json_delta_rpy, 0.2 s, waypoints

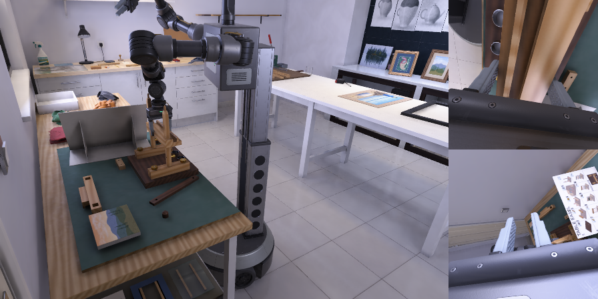R 549 -278 717, 60 62 -51, 0 -63 -77, 28. L 403 90 193, 0 1 -100, 96 27 0, 76. Base. Camera 463 1443 736, -24 -87 -43, -96 26 1

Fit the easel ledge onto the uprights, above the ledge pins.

{"right": {"position": {"x": -0.6, "y": -0.1, "z": 0.3}}, "left": {"position": {"x": -0.4, "y": -0.2, "z": -31.5}, "rotation": {"roll": 0.2, "pitch": 0.0, "yaw": 0.1}, "grip": 0.60}, "base": {"forward": -0.1, "left": 0.0, "turn_left": 0.0}}
